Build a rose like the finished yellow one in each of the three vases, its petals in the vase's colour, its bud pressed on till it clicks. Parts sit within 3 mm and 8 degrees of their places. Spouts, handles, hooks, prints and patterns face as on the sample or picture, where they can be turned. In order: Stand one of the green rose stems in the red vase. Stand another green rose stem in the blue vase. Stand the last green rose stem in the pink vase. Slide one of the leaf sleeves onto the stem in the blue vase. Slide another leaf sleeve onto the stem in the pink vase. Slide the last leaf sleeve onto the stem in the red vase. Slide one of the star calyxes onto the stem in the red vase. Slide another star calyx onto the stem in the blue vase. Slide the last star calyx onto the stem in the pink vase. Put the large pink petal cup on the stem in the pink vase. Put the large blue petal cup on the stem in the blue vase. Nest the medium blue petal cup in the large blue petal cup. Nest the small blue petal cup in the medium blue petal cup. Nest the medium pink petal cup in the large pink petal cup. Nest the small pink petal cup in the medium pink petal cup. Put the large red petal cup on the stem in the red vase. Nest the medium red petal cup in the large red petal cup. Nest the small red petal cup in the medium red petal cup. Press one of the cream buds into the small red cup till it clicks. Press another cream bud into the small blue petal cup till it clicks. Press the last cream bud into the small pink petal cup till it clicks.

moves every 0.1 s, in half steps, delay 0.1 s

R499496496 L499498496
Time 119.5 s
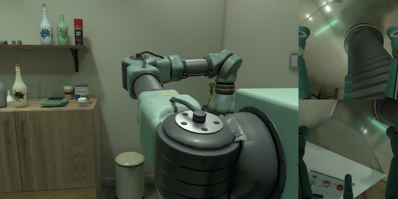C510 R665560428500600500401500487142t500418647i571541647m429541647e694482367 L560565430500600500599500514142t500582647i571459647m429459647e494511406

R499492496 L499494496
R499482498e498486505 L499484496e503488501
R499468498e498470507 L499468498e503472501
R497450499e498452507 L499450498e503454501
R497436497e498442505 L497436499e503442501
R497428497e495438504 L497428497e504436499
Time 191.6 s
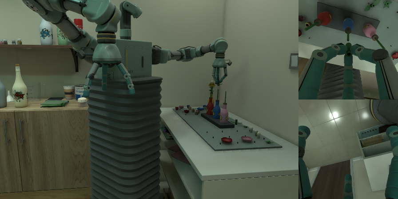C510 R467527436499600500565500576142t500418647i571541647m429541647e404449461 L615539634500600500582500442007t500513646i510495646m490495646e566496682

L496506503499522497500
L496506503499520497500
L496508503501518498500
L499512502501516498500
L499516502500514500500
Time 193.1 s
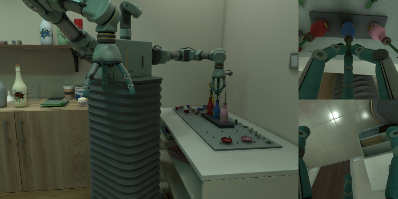C510 R467527436499600500565500576142t500418647i571541647m429541647e404449461 L615557634501600500569499428007t500513646i510495646m490495646e564497684

L497532501
hold
hold
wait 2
Lt500495498i494503497m506503497
L498498499t500501500i499500500m501500500
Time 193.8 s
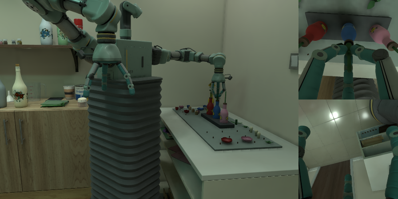C510 R467527436499600500565500576142t500418647i571541647m429541647e404449461 L615563635501600500569499428007t500513646i510495646m490495646e564497684

Lt500501500i501499500m499499500
Lt500503500i502499500m498499500
Lt500503500i503499500m497498500
Lt500508500i508495500m492495500
Lt500506500i508495500
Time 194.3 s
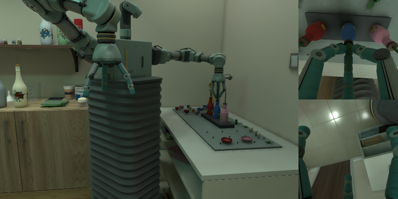C510 R467527436499600500565500576142t500418647i571541647m429541647e404449461 L615563634501600500569499428013t500516646i512494646m488493646e565497684

hold
L497496501m497498500
Lt500501500
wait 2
L497490501
L497476501
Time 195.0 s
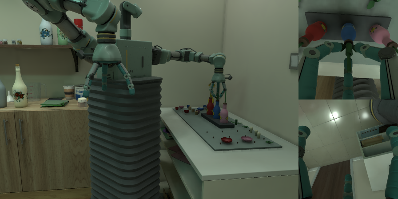C510 R467527436499600500565500576142t500418647i571541647m429541647e404449461 L615563634501600500569499428030t500523646i520489646m480489646e565497684

L500454500
L501432498
L510414494500494500500
L523402483500488500500
L543428472500482500500
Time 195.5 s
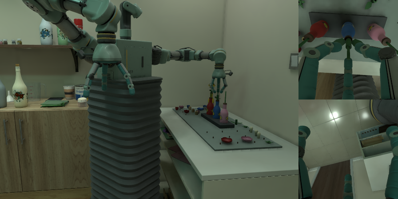C510 R467527436499600500565500576142t500418647i571541647m429541647e404449461 L616554634501600500569499428030t500523646i520489646m480489646e565496684

L562482459500478500500
L571544455502476501500e560516437
L573586456502474501500e557522435
L566606459500474500500e551524437
L562614463500474500500
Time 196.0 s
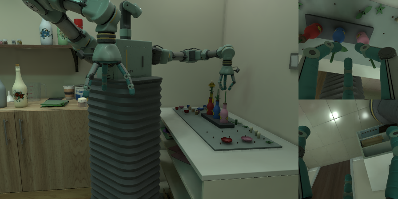C510 R467527436499600500565500576142t500418647i571541647m429541647e404449461 L628552627501600500579500439030t500523646i520489646m480489646e575499674

L555616467500476500500
L553618468500476500500
L547618469500478500500
L542614473498480499500
L531600481499486497500
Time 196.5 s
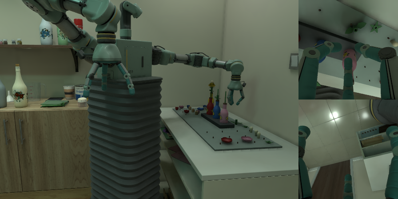C510 R467527436500600500565500576142t500418647i571541647m429541647e404449461 L640576620499600500588501453030t500523646i520489646m480489646e583507660

L518580489
L507552495501496498500
L501526498
hold
hold
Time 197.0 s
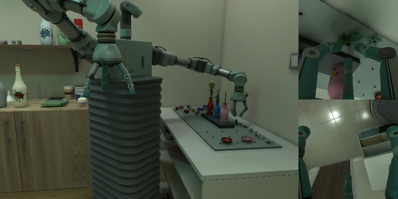C510 R467527436499600500565500576142t500418647i571541647m429541647e404449461 L644592617500600500591500459030t500523646i520489646m480489646e586514653

hold
L497510501
L497522501
L497534501
L500536500
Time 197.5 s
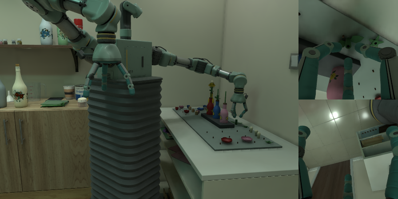C510 R467527436500600500565500576142t500418647i571541647m429541647e404449461 L644595617500600500591500459030t500523646i520489646m480489646e586515652

L499534502
L499528502
L497518501
hold
hold
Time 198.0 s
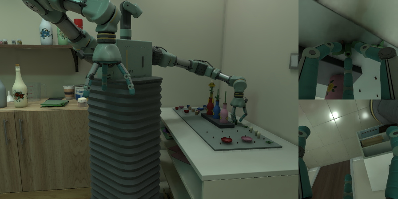C510 R467527436499600500565500576142t500418647i571541647m429541647e404449461 L644601617500600500591500459030t500523646i520489646m480489646e586519650

L497496501
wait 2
Lt500496500i496502500m504502500
hold
Lt500496500i496502500m504502500
Lt500496500i496502500m504502500
Lt500496500i496502500m504502500
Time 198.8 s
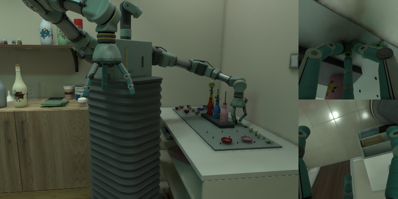C510 R467527436499600500565500576142t500418647i571541647m429541647e404449461 L644601617500600500591500459022t500519646i516491646m484490646e586519650

Lt500496500i496502500m504502500
Lt500496500i496502500m504503500
Lt500496500i496502500m504503500
Lt500496500i496503500m504503500
Lt500499499i497502498m503502498
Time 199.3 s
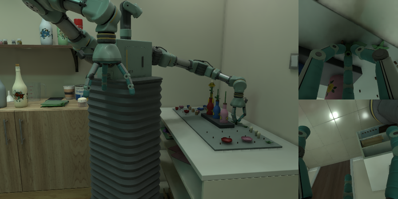C510 R467527436499600500565500576142t500418647i571541647m429541647e404449461 L644601617500600500591500459011t500513646i512493647m488493647e586519650

Lt500495497i492505495m508505495
Lt500491494i487507491m513507491
Lt500490495
hold
Lm511507493
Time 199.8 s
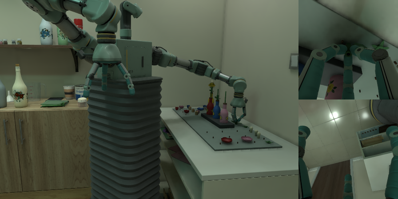C510 R467527436499600500565500576142t500418647i571541647m429541647e404449461 L644601617500600500591500459007t500512645i511495646m491494646e586519650

hold
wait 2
L497488501
L497474501
L497452501498502499500
L497428501498508499500
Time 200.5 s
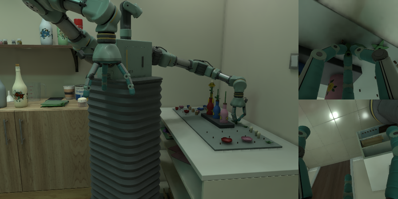C510 R467527436499600500565500576142t500418647i571541647m429541647e404449461 L644600617500600500591500459007t500512645i511495646m491494645e586518650

L496406500500516500500i487505493m510508494
L494388499500528500500
L490380497500540500500
L486376497500546500500
L481376494500548500500
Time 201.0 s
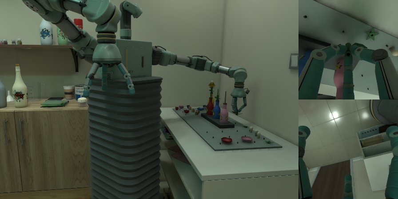C510 R467527436499600500565500576142t500418647i571541647m429541647e404449461 L644583617500600500585500448007t500512645i510494646m490494646e586510655

L476376494500548500500
L468380491500548500500
L463382488502550501500
L451388484502550501500
L439394477502550501500
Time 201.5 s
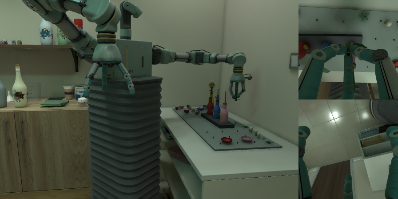C510 R467527436499600500565500576142t500418647i571541647m429541647e404449461 L639559615501600500563500423007t500512645i510494646m490494646e584500660

L427404475499546502500
L417414472499540502500
L419434473499530502500
L432464478500518500500
L453488485
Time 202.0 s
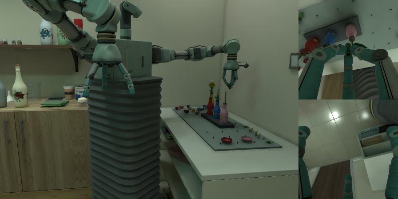C510 R467527436499600500565500576142t500418647i571541647m429541647e404449461 L625540610500600500537500407007t500512645i510494646m490494646e581494664

hold
hold
hold
hold
hold
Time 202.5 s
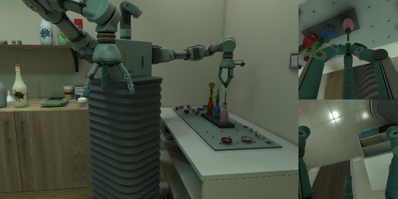C510 R467527436499600500565500576142t500418647i571541647m429541647e404449461 L620539608500600500533500406007t500512645i510494646m490494646e581494665

L497498501500496500500
L497500501500490500500
L497502501500484500500
L500504500500480500500
L500506500500478500500
L500506500501478498500
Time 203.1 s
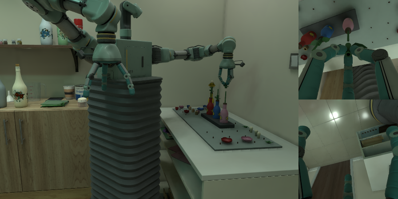C510 R467527436499600500565500576142t500418647i571541647m429541647e404449461 L620539608500600500540500408007t500512645i510494646m490494646e581494665

L498506499501478498500
L497508501501480498500
L497512501500482500500
L497516501500486500500
L497520501
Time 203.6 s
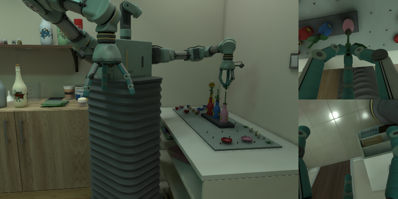C510 R467527436499600500565500576142t500418647i571541647m429541647e404449461 L620541608501600501553500415007t500512645i510494646m490494646e581495665

L497522501
L497532501
L497540501
L497552501
L499558502
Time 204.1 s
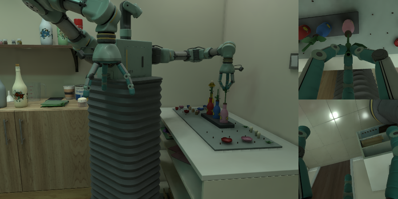C510 R467527436500600500565500576142t500418647i571541647m429541647e404449461 L620547608500600501556500417007t500512645i510494646m490494646e580497666

L499562502
L497562501
L497554501
L497544501
L497526501
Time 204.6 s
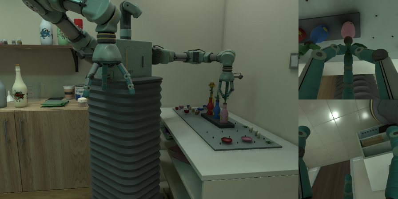C510 R467527436499600500565500576142t500418647i571541647m429541647e404449461 L620560608500600501556501417007t500512645i510494646m490494646e580500666

hold
hold
hold
Lt500493497i491504496m508506495
Lt500498499i497501499m503502499
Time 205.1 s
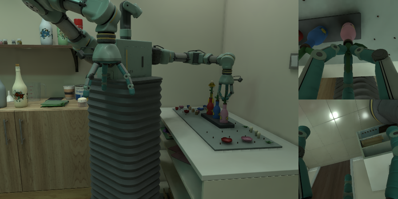C510 R467527436500600500565500576142t500418647i571541647m429541647e404449461 L620563608500600501556500417007t500512645i510494646m490494646e580501666

Lt500501500i501500500m499500500
Lt500502500i502499500m498499500
Lt500503500i502498500m497499500
Lt500504500i503498500m496498500
Lt500507500i506496500m493496500
hold
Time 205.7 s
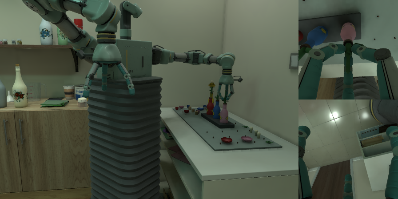C510 R467527436499600500565500576142t500418647i571541647m429541647e404449461 L620563608500600501556500417016t500517646i514492646m486492646e580501666

hold
Lt500502501
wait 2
L499496502
L499484502
L499466502
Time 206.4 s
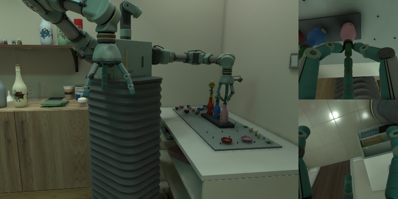C510 R467527436499600500565500576142t500418647i571541647m429541647e404449461 L620563608500600501556500417027t500522647i518489646m481489646e580501666

L497442501
L497422501
L497400501
L498382499
L498370499
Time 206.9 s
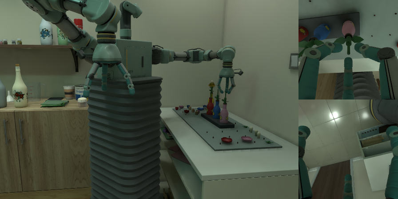C510 R467527436499600500565500576142t500418647i571541647m429541647e404449461 L620550608501600500556500417028t500522647i518489646m481489646e580499666

L498364499
L497368501
L496378500499500502500
L496406500e506450481
L497438501
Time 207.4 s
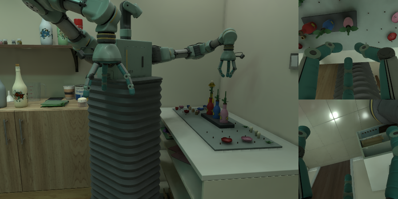C510 R467527436499600500565500576142t500418647i571541647m429541647e404449461 L620525608500600500556500417028t500522647i518489646m481489646e582491663

L497468501
hold
hold
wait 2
R497508501e504510497 L497508501e502508497
R497524501e504528497 L497524501e502526497
